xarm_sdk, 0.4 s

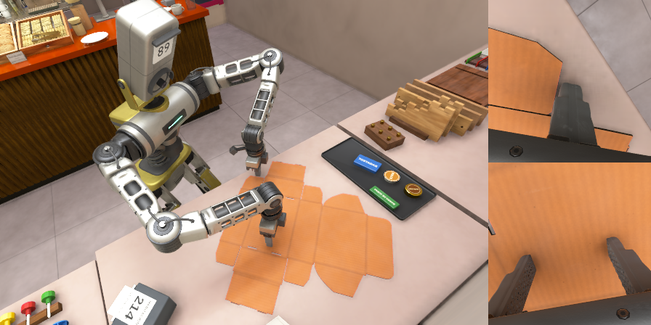R 504 -96 15, 0 0 -100, -18 98 0, 75. L 337 124 12, 0 1 -100, -18 98 1, 0. Base. Camera 717 -488 829, -41 56 -72, 87 48 -12
right.set_servo_cartesian([503.6, -96.4, 14.9, -180.0, 0.2, -169.3])
right.set_gripper_position(577)
left.set_servo_cartesian([337.2, 124.1, 12.1, 179.4, 0.1, -169.4])
left.set_gripper_position(0)
base.move(0.0, 0.0, 0.0)

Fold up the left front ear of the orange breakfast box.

right.set_servo_cartesian([502.6, -96.2, 4.9, -180.1, -0.1, -169.3])
right.set_gripper_position(564)
left.set_servo_cartesian([340.3, 114.2, 13.1, 180.1, 0.0, -169.3])
base.move(-0.2, -0.1, 0.0)
